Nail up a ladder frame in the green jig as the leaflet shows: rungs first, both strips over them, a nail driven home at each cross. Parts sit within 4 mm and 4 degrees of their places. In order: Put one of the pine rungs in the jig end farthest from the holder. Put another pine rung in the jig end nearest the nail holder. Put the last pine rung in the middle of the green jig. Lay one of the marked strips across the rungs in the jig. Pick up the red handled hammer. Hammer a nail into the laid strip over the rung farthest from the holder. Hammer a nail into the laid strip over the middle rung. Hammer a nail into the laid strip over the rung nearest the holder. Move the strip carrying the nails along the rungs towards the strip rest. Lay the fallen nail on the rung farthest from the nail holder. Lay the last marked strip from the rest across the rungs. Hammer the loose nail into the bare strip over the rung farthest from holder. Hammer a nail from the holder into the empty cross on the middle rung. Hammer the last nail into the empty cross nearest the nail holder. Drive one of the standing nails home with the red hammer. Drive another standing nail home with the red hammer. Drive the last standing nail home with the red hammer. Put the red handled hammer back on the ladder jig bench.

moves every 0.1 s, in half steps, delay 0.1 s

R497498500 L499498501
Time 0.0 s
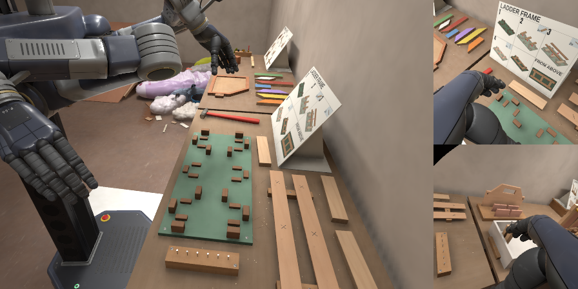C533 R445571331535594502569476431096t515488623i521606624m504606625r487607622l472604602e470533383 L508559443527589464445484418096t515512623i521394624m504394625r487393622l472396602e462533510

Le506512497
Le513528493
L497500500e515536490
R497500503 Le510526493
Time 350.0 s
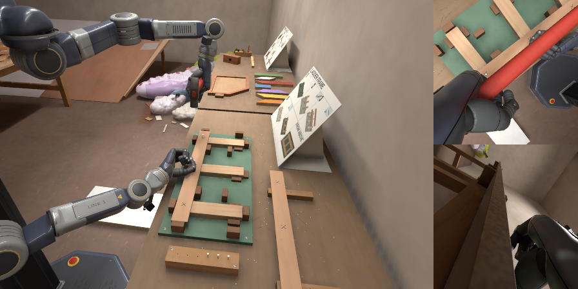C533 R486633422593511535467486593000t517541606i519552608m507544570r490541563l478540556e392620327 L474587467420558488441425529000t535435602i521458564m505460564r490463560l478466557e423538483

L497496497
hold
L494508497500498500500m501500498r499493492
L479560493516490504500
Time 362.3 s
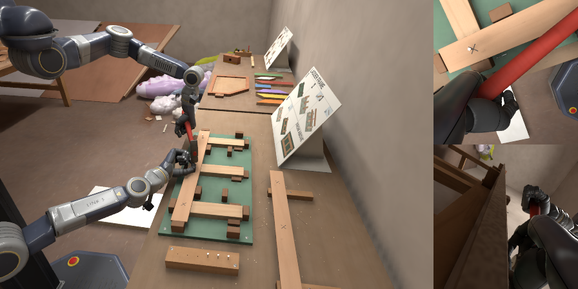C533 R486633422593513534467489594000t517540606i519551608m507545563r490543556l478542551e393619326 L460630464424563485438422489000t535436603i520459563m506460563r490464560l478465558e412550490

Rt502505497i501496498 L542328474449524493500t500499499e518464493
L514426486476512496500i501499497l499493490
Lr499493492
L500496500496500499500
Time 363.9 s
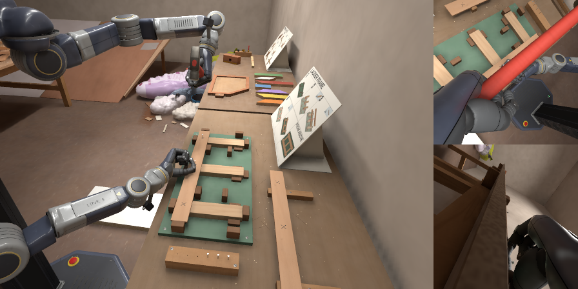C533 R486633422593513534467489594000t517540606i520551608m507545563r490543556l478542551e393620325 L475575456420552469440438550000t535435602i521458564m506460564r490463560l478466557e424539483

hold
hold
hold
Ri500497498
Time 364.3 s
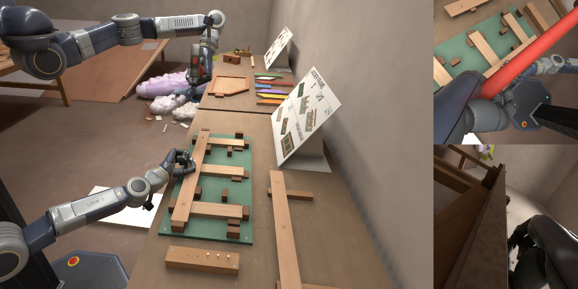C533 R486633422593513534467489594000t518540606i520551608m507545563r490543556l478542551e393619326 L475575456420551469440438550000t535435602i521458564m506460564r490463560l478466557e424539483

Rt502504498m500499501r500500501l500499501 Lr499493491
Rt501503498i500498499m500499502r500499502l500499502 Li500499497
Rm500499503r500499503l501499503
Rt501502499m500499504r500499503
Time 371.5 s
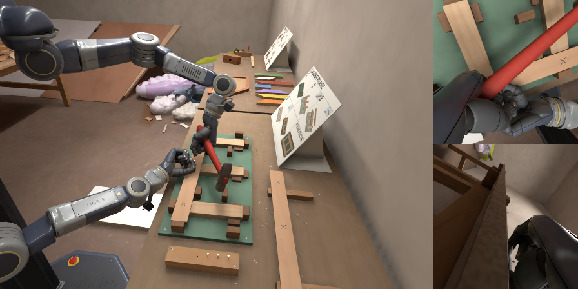C533 R486633422593513534467489594000t517540606i519552608m507544567r490542559l478541554e393619326 L479617416417542465453412505000t534435602i520458564m505460564r490463560l478466557e440552468

L493520499i500500496l500493490
L496510499
hold
hold
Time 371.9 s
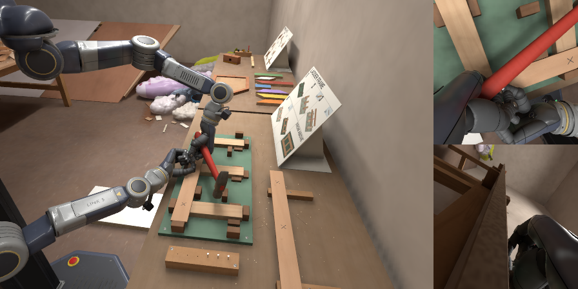C533 R486633422593513534467489594000t517540606i519552608m507544567r490542559l478541554e393619326 L478623416417543465453412505000t534435602i520458564m506460564r490463560l478466557e440554468

L497500497
L496506499
L494508500
L494506500
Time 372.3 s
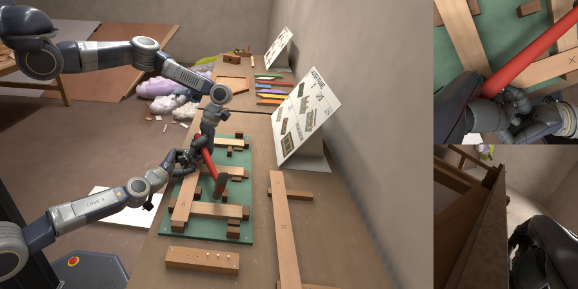C533 R486633422593513534467489594000t517540606i519552608m507544567r490542559l478541554e393619326 L477624416417543465453412505000t534435602i521458564m506460564r490463560l478466557e440555469

L496502499
Li500500496m499499498
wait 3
L499498499r500493492
L499500499
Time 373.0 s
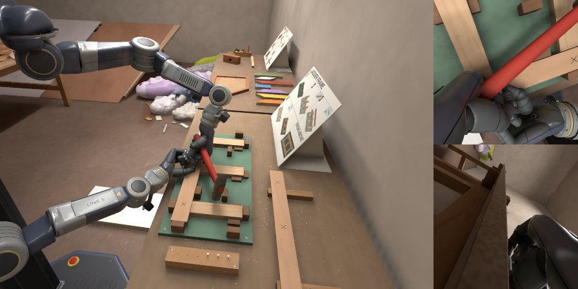C533 R486633422593513534467489594000t517540606i519552608m507544567r490542559l478541554e393619326 L477625416417543465453412505000t534435602i521458564m505460564r490463560l478466557e439556469

L499502499
L500502500m501498499
hold
L499500499r499493492
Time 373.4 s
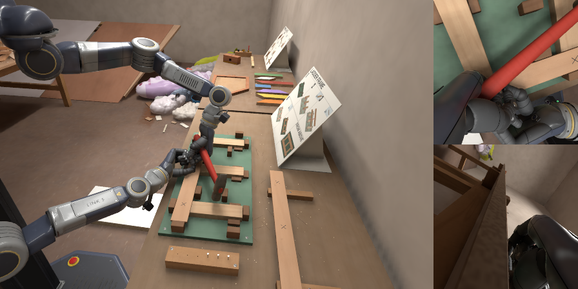C533 R486633422593513534467489594000t517540606i519552608m507544567r490542559l478541554e393619326 L477625416417543465453412505000t534435602i521458564m505460563r490463560l478466557e440556469

Rt502503499m500500499l501500499
hold
hold
Ri501496497 L499502499
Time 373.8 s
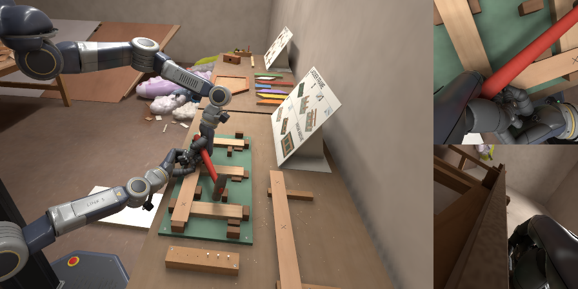C533 R486633422593513534467489594000t517540607i519552608m507544566r490542559l479541554e393619326 L477626416417543465452412504000t534435602i521458564m506460563r490463560l478466557e440556469

L499504499m500497500
L499506499
L499508499l500493491
Lm500497501
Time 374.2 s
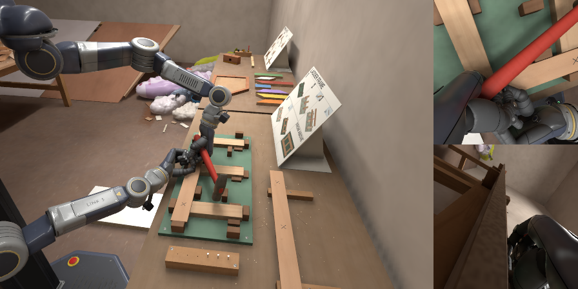C533 R486633422593513534467489594000t517540607i520552608m507544566r490542559l479541554e393619326 L477626416417544465452412504000t534435602i521458564m506460563r490463560l478466557e440556469

hold
L496506499
Lm499496502
hold
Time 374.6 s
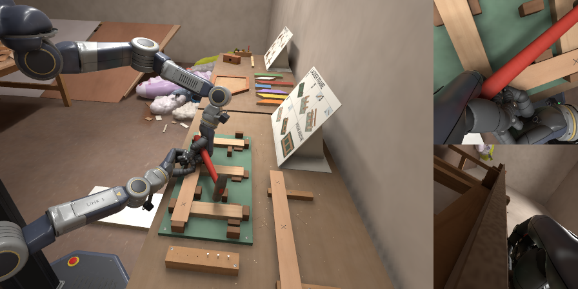C533 R486633422593513534467489594000t517541607i520552608m507544566r490542559l479541554e393619326 L477626416418544465451413504000t534435602i521458564m506461562r490463560l478466557e440556469

hold
L497508500m500495502
L497510500m500495503
L494512500496500502500
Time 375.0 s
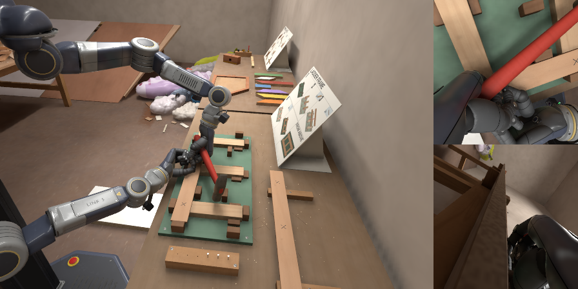C533 R486633422593513534467489594000t517541607i520552608m507544566r490542559l479541554e393619326 L477626416418544465451413504000t534435602i521458564m505461562r490463560l478466557e440556469

L494514500
hold
Li500499496
Lm501494504
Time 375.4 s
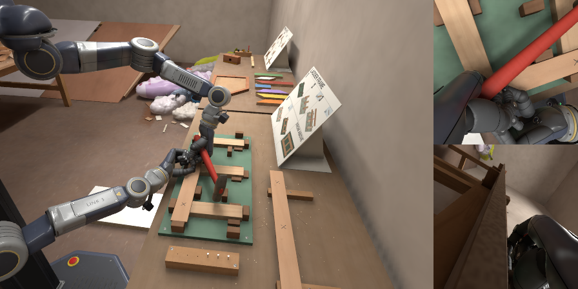C533 R486633422593513534467489594000t517541607i520552608m507544566r490542559l479541554e393619326 L477626416418545465451413504000t534435602i521458564m505461562r490463560l478466557e439556469

hold
hold
L496516502
Lm500493504
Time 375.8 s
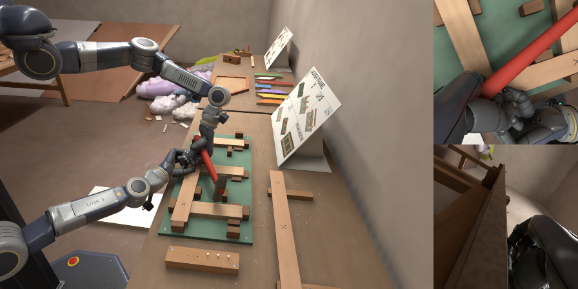C533 R486633422593513534467489594000t517541607i520552608m507544566r490542559l479541554e393619326 L477626416418545465451413504000t534435602i521458564m506461562r490463560l478466557e439556469

R499500501 L493518502
L493520502
Li500500496m500493505
L494520503
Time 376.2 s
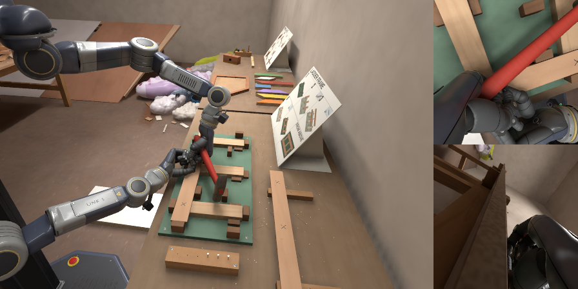C533 R486633422593513534467489594000t517541607i520552608m507544566r490542559l479541554e393619326 L477626416418546465450413503000t534435602i521458564m506461562r490463560l478466557e439556469

Lm499492506
hold
hold
L493522502m500491506
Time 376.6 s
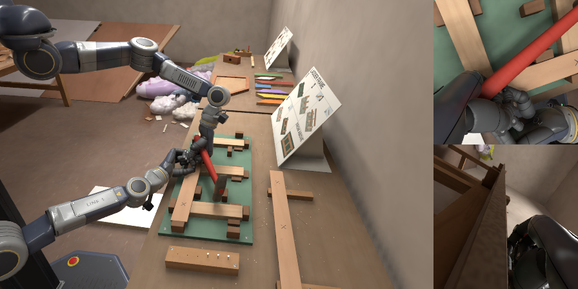C533 R486633422593513534467489594000t517541607i520552608m507544566r490542559l479541554e393619326 L477626416418546465450414503000t534435602i521458564m505461562r490463560l478466557e439556469

L493524502m500491507
L493526502
Ri500496497 Li499500496m500490507l500493490
Rt501503498 L493524502
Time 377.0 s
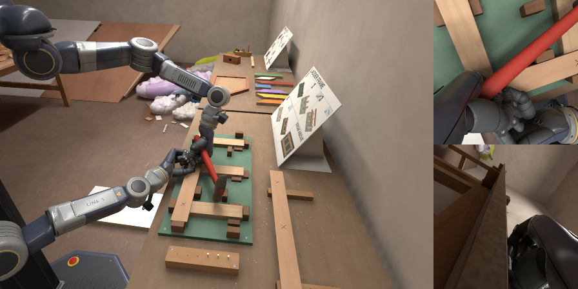C533 R486633422593513534467489594000t518541607i520552608m507544566r490542559l479541554e393619326 L477627416419546465449414503000t534435602i521458564m505461562r490463560l478466557e439556469

Lm500490508
hold
Lm500489508
Li500500496
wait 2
L493522502m501489508
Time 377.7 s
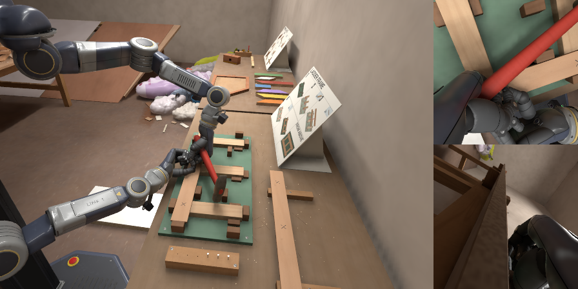C533 R486633422593513534467489594000t517540607i519552608m507544566r490542559l479541554e394619326 L477627416419547465449414503000t534435602i520458564m505461562r490463560l478466557e439556469

L493520502
L496516502
L496514502
L496510502m499489508
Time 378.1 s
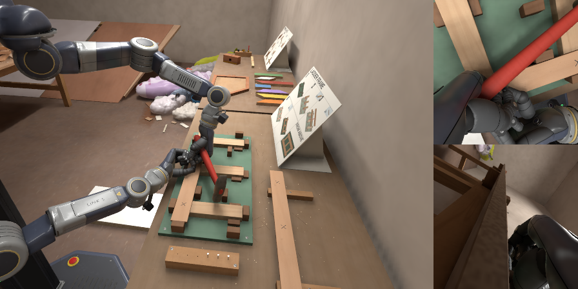C533 R486634422593513534467489594000t517540607i519552608m507544566r490542559l479541554e393619326 L477626416418546465450414503000t534435602i520458564m506460563r490463560l478466557e439556469

L494508500
hold
L494512500
Li500500496
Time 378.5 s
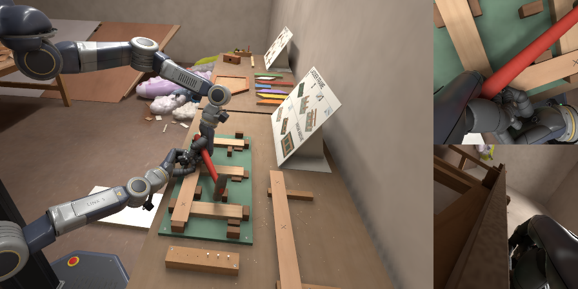C533 R486633422593513534467489594000t517541606i519552608m507544566r490542559l479541554e393619326 L478625416418546465450413503000t534435602i520458564m505457565r490463560l478466557e439556469

Lm500492506
Lm500494505
Lm500494504
Lm500495504
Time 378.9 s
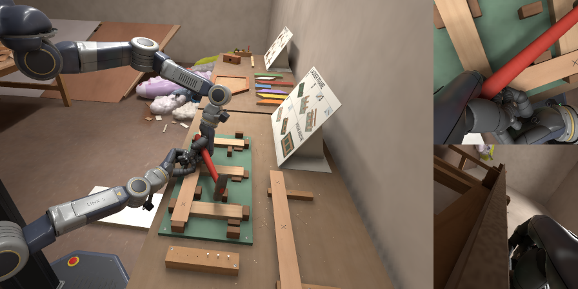C533 R486633422593513534467489594000t517540607i519551608m507544566r490542559l479541554e393619326 L478625416418546465450413504000t534435602i521458564m505457566r490463560l478466557e440556469

hold
Lm500496504
L493512502
L493510502
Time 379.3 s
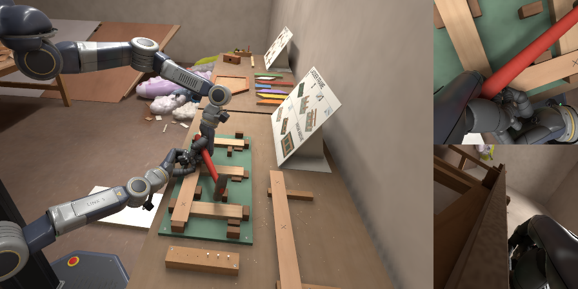C533 R486633422593513534467489594000t517540607i519551608m507544566r490542559l479541554e393619326 L478625416418546465450413504000t534435602i521458564m505458566r490463560l478466557e440556469

L493506502
Rt500503498i500497499m500500501l500500501 L493504502
Rr500500501
Rm500500502
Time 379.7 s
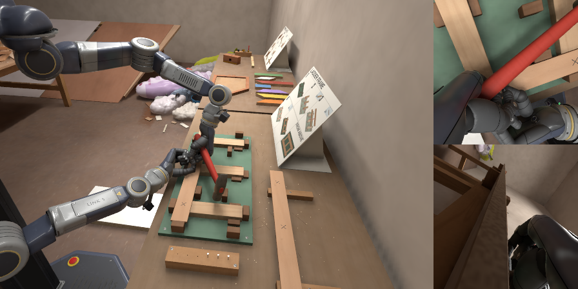C533 R486633422593513534467489594000t517540607i519551608m507544566r490542559l479541554e393619326 L478625416418545465451413504000t534435602i521458564m505457566r490463560l478466557e439556469

Lm501497503
hold
Lm501498503
hold
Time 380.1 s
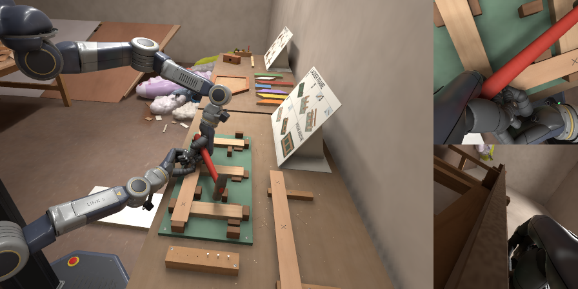C533 R486633422593513534467489594000t517539607i519551608m507544568r490542560l478541554e393619326 L478625416418544465451413504000t534435602i521458564m506457567r490463560l478466557e439556469

Lm500498502
Lm499499502
Lm499499501
hold
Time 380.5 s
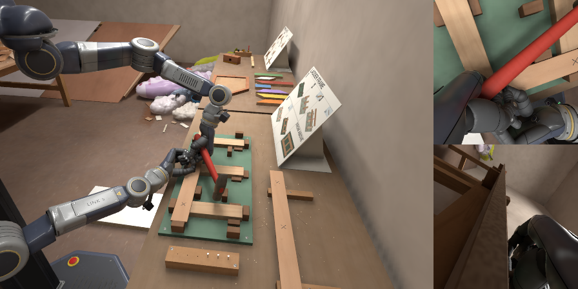C533 R486633422593513534467489594000t517539607i519551608m507544568r490542560l478541554e393619326 L478625416417544465452413504000t534435602i521458564m506458566r490463560l478466557e439556469

R500500497 Lm500499501
R500502497 Lm500499500
Rt501503499
Lm500499500
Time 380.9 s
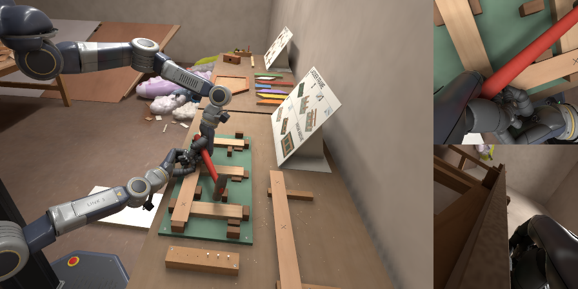C533 R486634422593513534467489594000t517540606i519551608m507544568r490542560l478541554e393619326 L477626416417544465452412504000t534435602i521458564m505459565r490463560l478466557e439556469

Lm500499500
hold
Ri501497498 L497500497m500499500
L497496497
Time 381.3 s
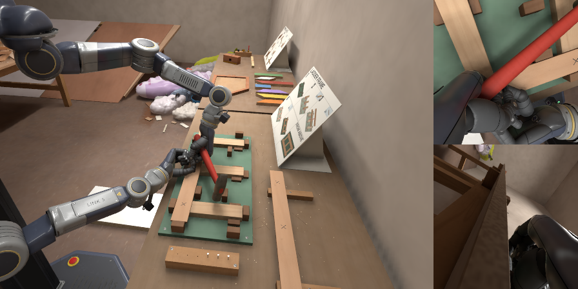C533 R486634422593513534467489594000t517540606i519551608m507544568r490542560l478541554e393619326 L477626416417544465452412504000t534435602i521458564m505460565r490463560l478466557e440557469

Ri501496497m500500499r500500499 L497494497e497496503
Rt501503498l500500499 L499492499e496494504
L499492499m501500499e497498503
hold
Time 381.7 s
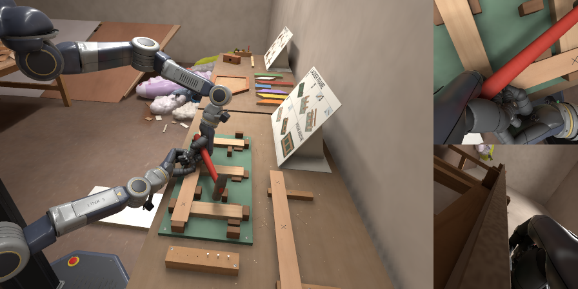C533 R486634422593513534467489594000t517540606i519551608m507544567r490542559l478541554e393620326 L477625416417543465453412504000t534435602i521458564m505459565r490463560l478466557e440555469

Lm500500498
Lm500500498
hold
Li500499495m500500498
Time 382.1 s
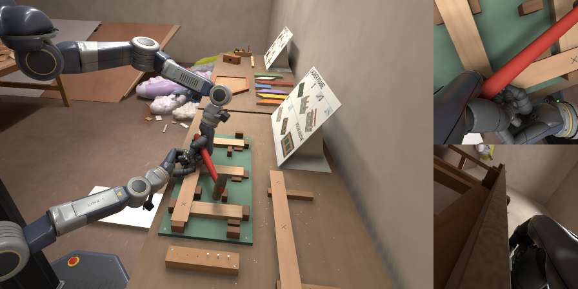C533 R487634422593513534467489594000t517540606i519551608m507544567r490542559l478541554e393619326 L477625416417543465453412504000t534435602i521458564m506460565r490463560l478466557e440555469

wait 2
L499500499
R498502496 L499504499
L499504499
L499502499
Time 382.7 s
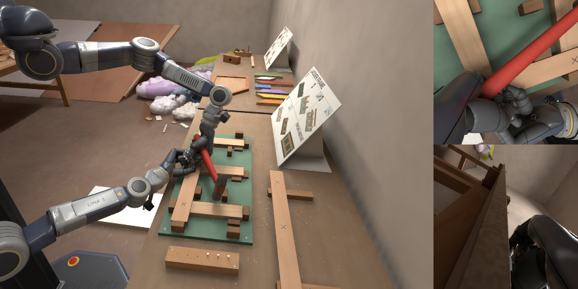C533 R487634422593513534467489594000t517540606i519551608m507544567r490542559l478541554e393619326 L477625416417543465453412505000t534435602i521458564m506460564r490463560l478466557e440556468

hold
hold
Li500500496m499498499
Lm499498500
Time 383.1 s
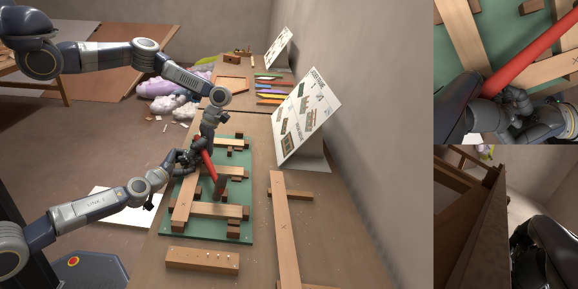C533 R486634422593513534467489594000t517540606i519551608m507544567r490542559l478541554e393619326 L477626416417543465453412504000t534435602i521458564m506461563r490463560l478466557e440556468

hold
Lm500497500
hold
hold
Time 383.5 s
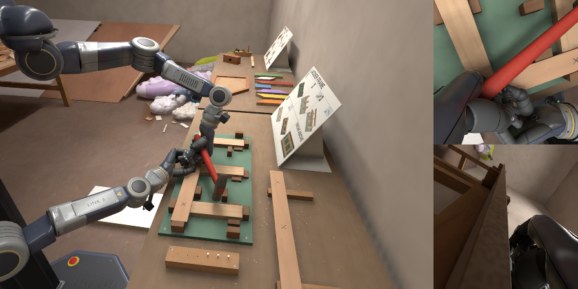C533 R486634422593513534467489594000t517540606i519551608m507544567r490542559l478541554e393619326 L477626416417543465453412504000t534435602i521458564m505461563r490463560l478466557e440556468

L499502499
R498500496 L499504499m500497501
L499506499
L499508499m500496501
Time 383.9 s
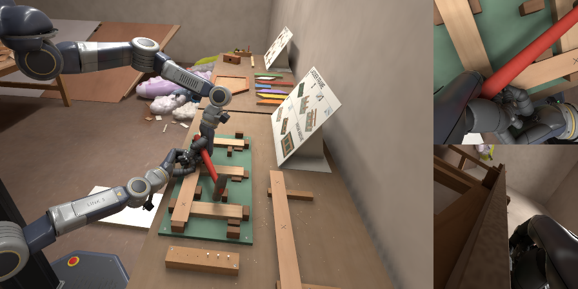C533 R486634422593513534467489594000t517540606i519551608m507544567r490542559l478541554e393619326 L477626416417543465452412504000t534435602i521458564m505461563r490463560l478466557e440556468

hold
R497500497
hold
hold
